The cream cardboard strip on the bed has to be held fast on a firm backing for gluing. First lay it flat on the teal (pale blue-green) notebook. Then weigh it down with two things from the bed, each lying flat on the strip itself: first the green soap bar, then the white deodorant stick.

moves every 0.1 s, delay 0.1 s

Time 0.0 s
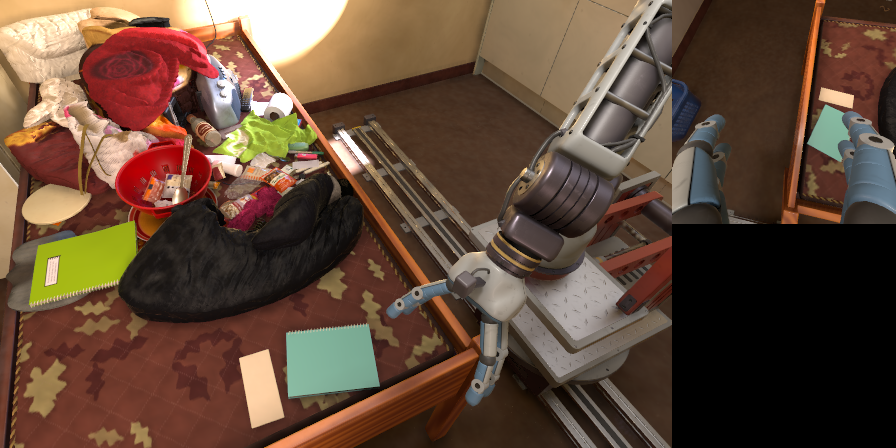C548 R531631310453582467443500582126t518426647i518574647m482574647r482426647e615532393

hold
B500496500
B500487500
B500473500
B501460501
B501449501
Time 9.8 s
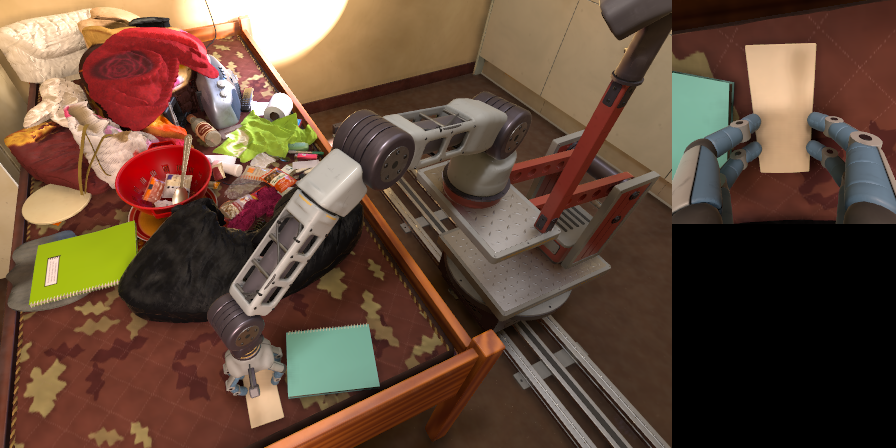C548 R453721336500600500405500470051t518467646i518534647m482534646r482465646e514605386

R507476502498489503500t500504499
R509477502498487503500
R510478503497485504500
R511480503498483504500
R513481503498482504500
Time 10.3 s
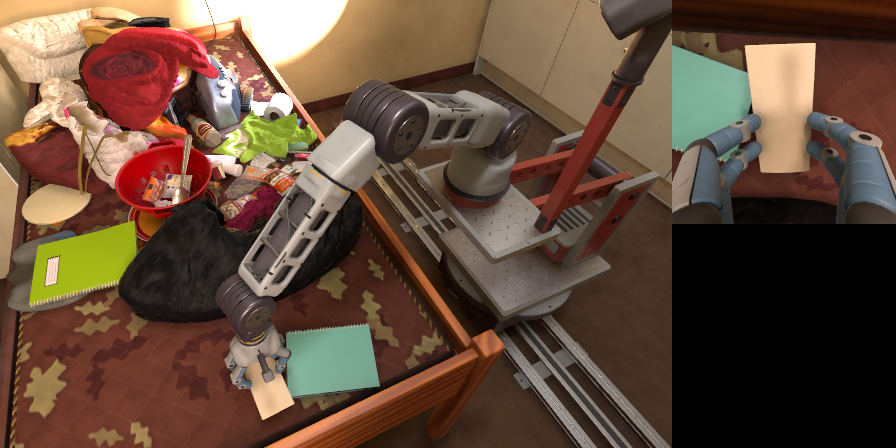C548 R456710337495600496412494452051t518467646i518534647m482534647r482465646e519591389

R514484503499482504500
R515485503499483504500
R516488503500483504500
R518491504500482503500
R520493505501482503500
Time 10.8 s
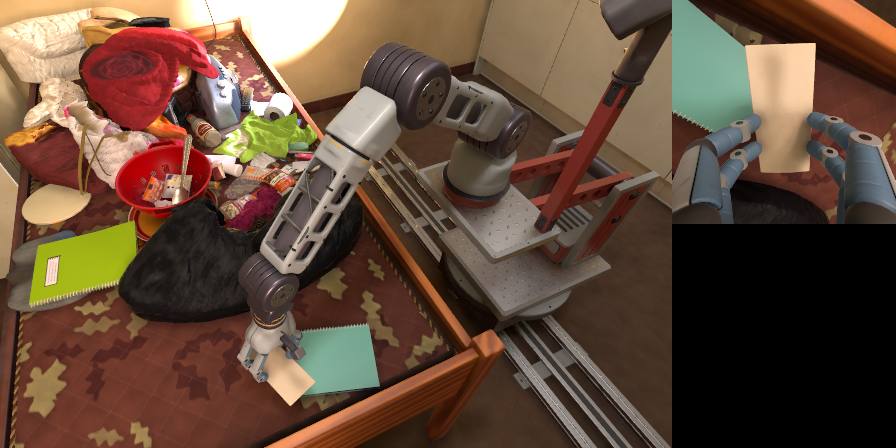C548 R464701338490599491433487427051t518467646i518534647m482534647r482465646e526579392

R521496505501482502500
R522499504502482501500
R522502505503482500500
R522504505503482500500
R520507504503483500500
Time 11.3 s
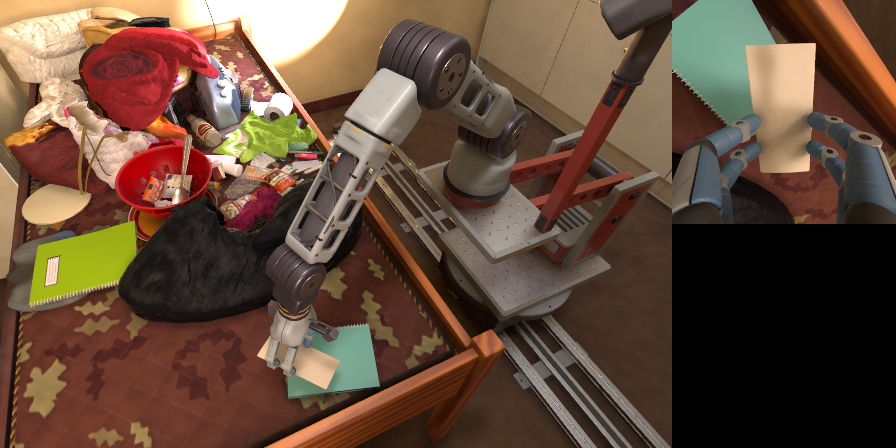C548 R475699340490599490461487409051t518467646i518534647m482534647r482465646e531572394

R518509503504483499500
R517512503505483498500
R515515503505483497500
R513516503504484497500
R511516502504486496500
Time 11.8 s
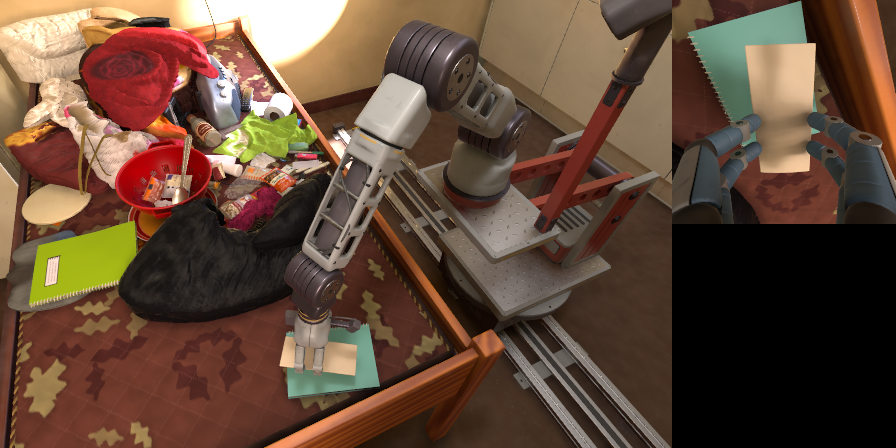C548 R484705342494600495491494401051t518467646i518534647m482534647r482465646e533572391

R510515502504488497500
R507514501503491498500
R505512501501494499500
R502509500
R501505500
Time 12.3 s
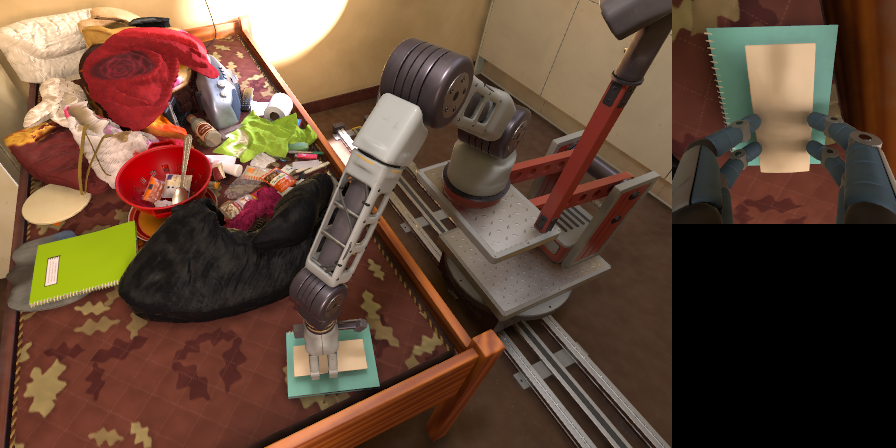C548 R489712344500600500510500401051t518467646i518534647m482534647r482465646e532577388

hold
hold
hold
R500501500
R500503501
R500504502
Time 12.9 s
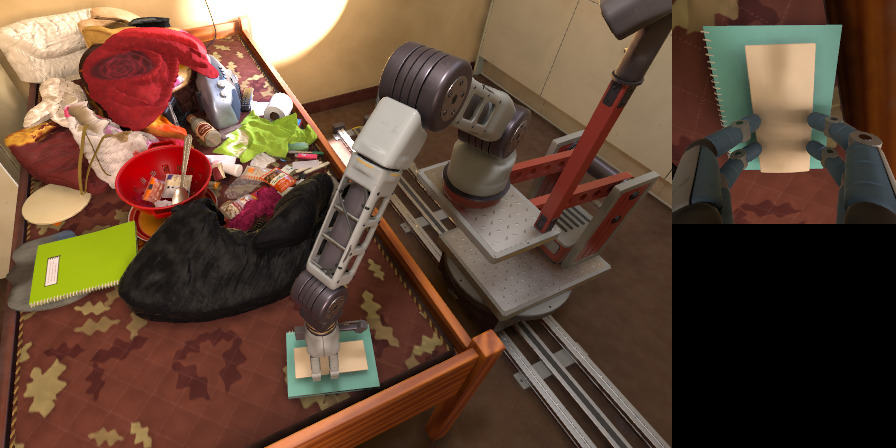C548 R489714344500600499511499401051t518467646i518534647m482534647r482465646e531578387

R500504503501501500500
R500505503
R500505502
R500504502
R500504502500501500500
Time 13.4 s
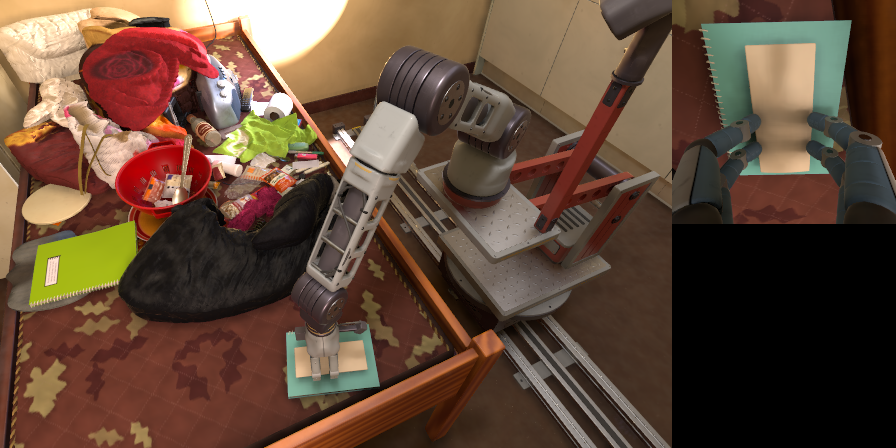C548 R489716345500600500510500400051t518467646i518534647m482534647r482465646e531579387

R500505502
R500506501
R500506500
R500506500
R500500500
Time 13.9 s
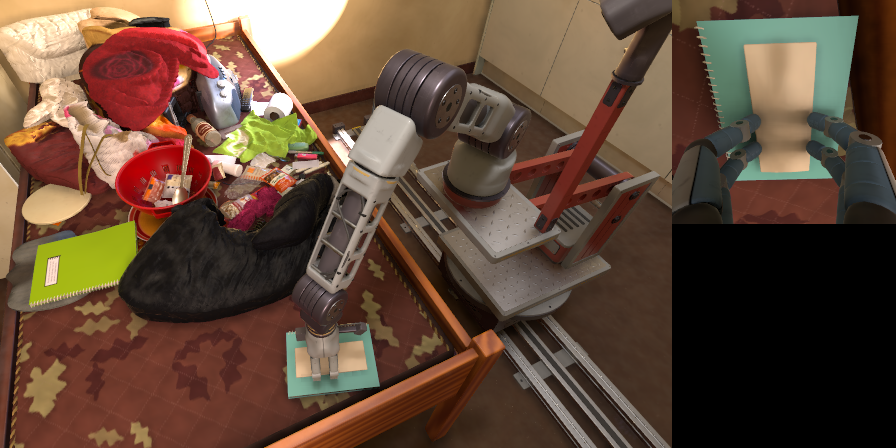C548 R489718345500600500509500400051t518467646i518534646m482534647r482465646e530580386

hold
hold
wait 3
Rr500509499
Rt500501500i500497499m500497499r500505499
Rt500496500i500503500m500503500r500499500
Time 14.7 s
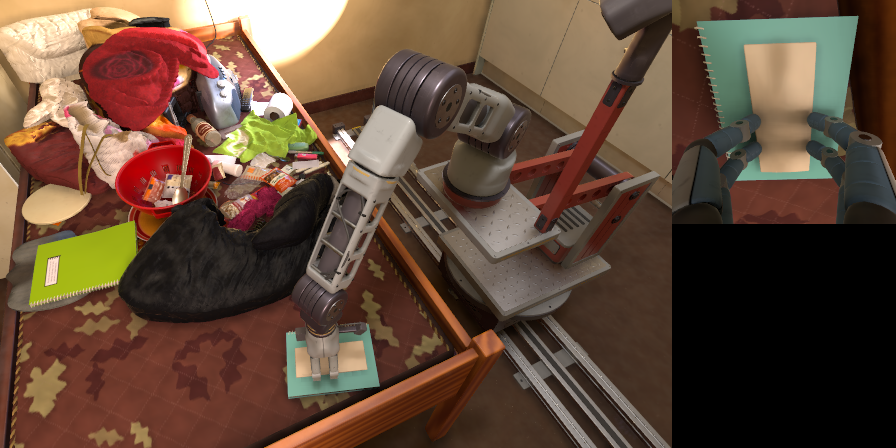C548 R489718345500600500509500400051t518467646i518534647m482534647r482465647e530580386

Rt500493500i500506500m500506500r500496500
Ri500507500m500506500r500495500
Ri500505500r500494500
Ri500502500
Rr500497500
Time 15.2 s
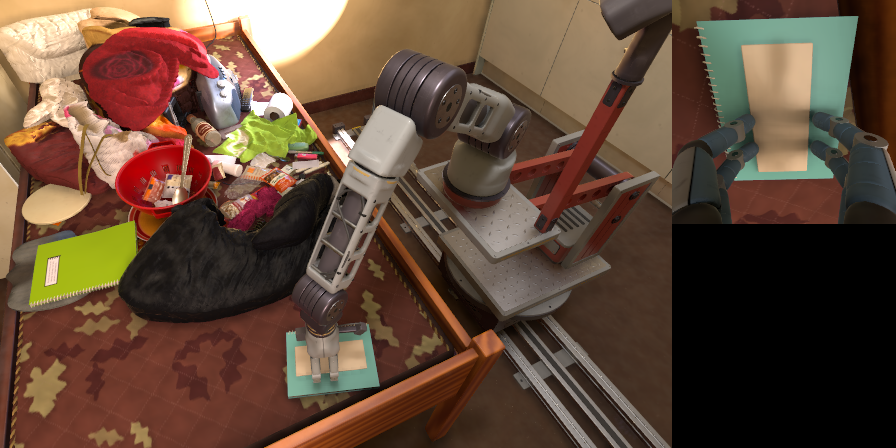C548 R489718345500600500509500400064t518460646i518540646m482540646r482460646e530580386

R500499500r500499500
R500495500r500501500
R500489500
R500480501499500500500
R500471502499500501500
R500462505497500502500
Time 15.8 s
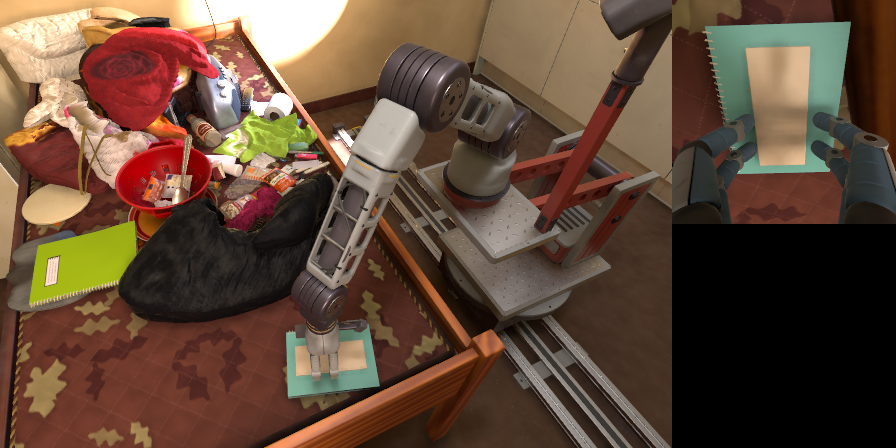C548 R489714345499600500509500400064t518460646i518540646m482540646r482459646e531577388

R499455507496500504500
R499449511494501506500
R499447513494501507500
R499447516493501507500
R498449520494500507500
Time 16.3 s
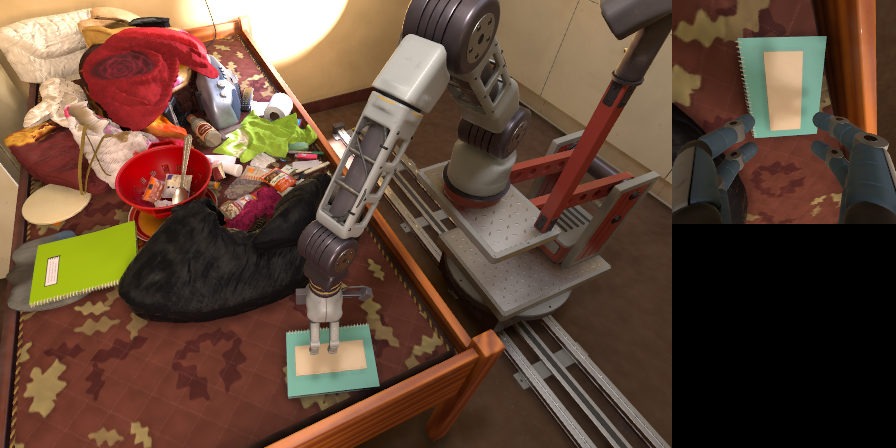C548 R488690350491599492508492401064t518460646i518540646m482540646r482460646e541559401

R496454529495501507500
R494461537497501505500
R494470544499501504500
R493478549500501503500
R492486553501501503500
